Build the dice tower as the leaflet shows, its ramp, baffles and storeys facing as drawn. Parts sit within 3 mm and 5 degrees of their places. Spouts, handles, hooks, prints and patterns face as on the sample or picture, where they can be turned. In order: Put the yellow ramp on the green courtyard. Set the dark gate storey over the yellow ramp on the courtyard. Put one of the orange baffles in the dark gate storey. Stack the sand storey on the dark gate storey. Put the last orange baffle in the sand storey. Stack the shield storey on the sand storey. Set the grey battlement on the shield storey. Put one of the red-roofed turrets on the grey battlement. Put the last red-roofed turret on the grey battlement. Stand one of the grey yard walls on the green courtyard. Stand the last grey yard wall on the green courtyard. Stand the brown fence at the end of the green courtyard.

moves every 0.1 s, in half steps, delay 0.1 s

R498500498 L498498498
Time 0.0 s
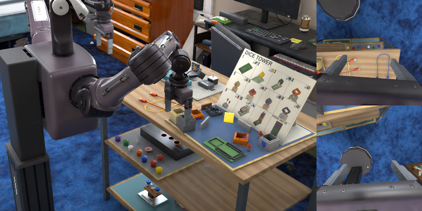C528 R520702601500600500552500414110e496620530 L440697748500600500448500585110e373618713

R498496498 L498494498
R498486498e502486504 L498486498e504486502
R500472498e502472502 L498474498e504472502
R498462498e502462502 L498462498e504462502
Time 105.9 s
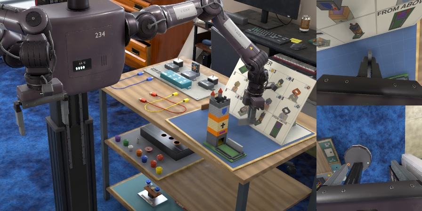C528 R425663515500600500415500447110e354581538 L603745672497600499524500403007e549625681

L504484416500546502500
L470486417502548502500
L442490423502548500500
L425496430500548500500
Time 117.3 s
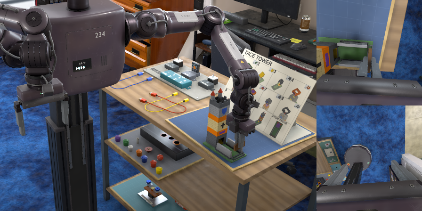C528 R425663515500600500415500447110e354581538 L584746624507600505560500420007e552636677

L498508502
L500520502
L500524502
L500522502
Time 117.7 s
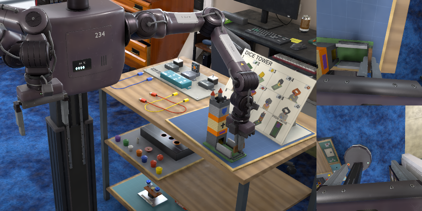C528 R425663515500600500415500447110e354581538 L584749625507600505561500420007e552637676

L498518500
L498512500
L496508500
L496506502
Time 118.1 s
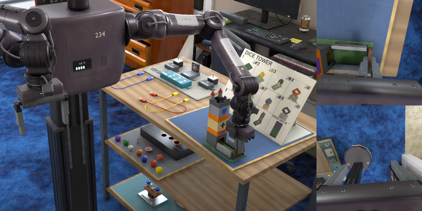C528 R425663515500600500415500447110e354581538 L584753625507600505560500420007e552640675

L494504500
L492502496
L494502498500500502500
L496504500498500504500
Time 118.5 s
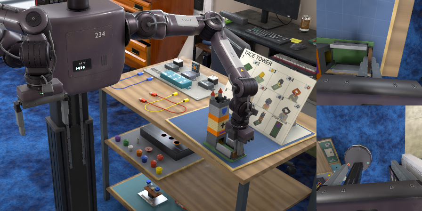C528 R425663515500600500415500447110e353581538 L584754624507600505560500420007e552641675

L498504502496500506500
L500504502494500506500
L500504504494500506500
L500502504496500506500
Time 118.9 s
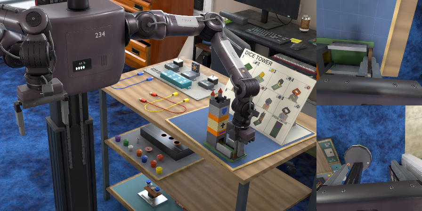C528 R425663515500600500415500447110e353581538 L584755624503600502561500420007e552642675

hold
L498500502
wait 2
L498500502500500500540
L498500502500500500540
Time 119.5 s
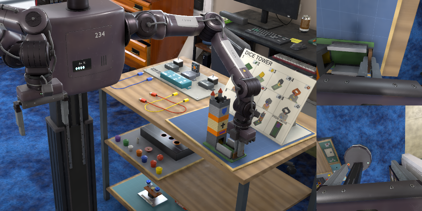C528 R425663515500600500415500447110e354581538 L584756624500600500561500420007e552642675

L498500502500500500540
L498500502500500500540
L498500502500500500540
L498498500500500500540
L498498500500500500537
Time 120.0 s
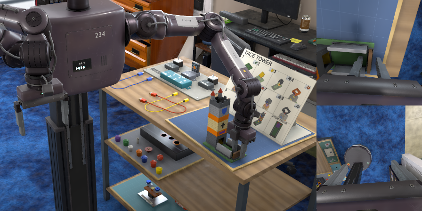C528 R425663515500600500415500447110e354581538 L584756625499600500561500420040e552642675

hold
hold
hold
hold
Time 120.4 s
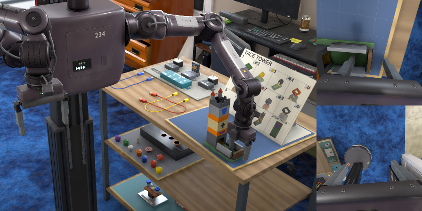C528 R425663515500600500415500447110e354581538 L584756624499600500561501420070e552642675

hold
L496486502
L496468502
L498448502
L498436500
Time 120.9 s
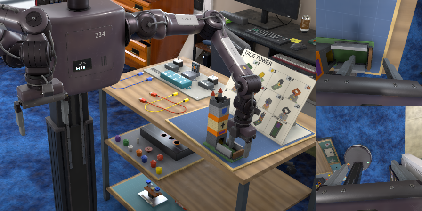C528 R425663515500600500415500447110e354581538 L584752625499600500561501420070e552640675

L498428500
L498424500
L498430500
L498446502
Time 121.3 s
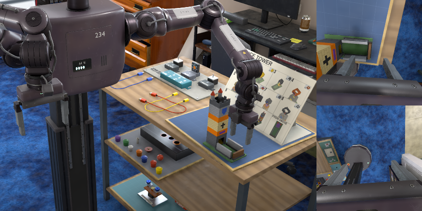C528 R425663515500600500415500447110e353581538 L584738624500600500561500420070e551630679

L498466500
L498484500
L496496500
hold
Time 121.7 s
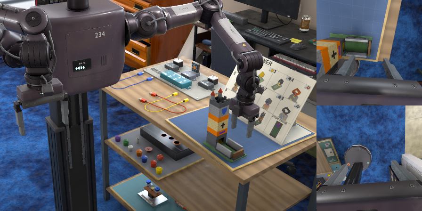C528 R425663515500600500415500447110e354581538 L584730624499600500561500420070e550626680

hold
hold
L496474502
L498448502e494488508
L498430502
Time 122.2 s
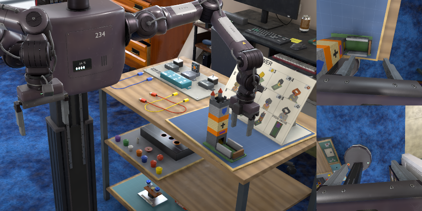C528 R425663515500600500415500447110e354581538 L584726624499600500561501420070e549625680

L496424500
L498434502
L498452500
L498476500
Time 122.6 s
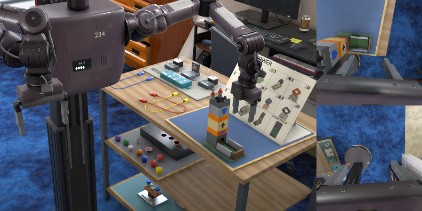C528 R425663515500600500415500447110e354581538 L584712624500600500561500420070e547620683

L498492502
hold
hold
hold
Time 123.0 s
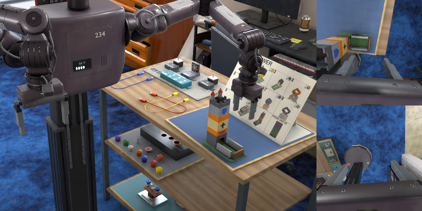C528 R425663515500600500415500447110e354581538 L584710624499600500561501420070e546619684

hold
hold
hold
hold
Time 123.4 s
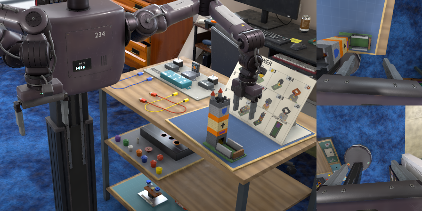C528 R425663515500600500415500447110e354581538 L584710624499600500561501420070e546619684

hold
hold
hold
hold
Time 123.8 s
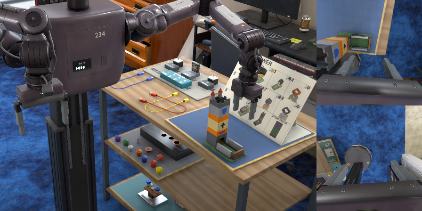C528 R425663515500600500415500447110e354581538 L584710624499600500561501420070e546619684

done
